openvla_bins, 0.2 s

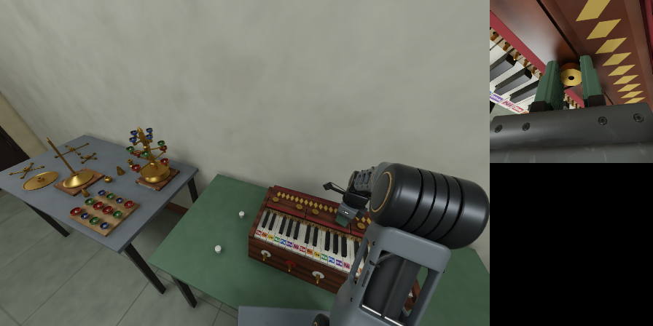R 376 214 688, 0 78 62, 71 -44 55, 23. Base. Camera 792, 0 -79 -62

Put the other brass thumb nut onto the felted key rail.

128 130 129 128 128 128 0 128 128 128
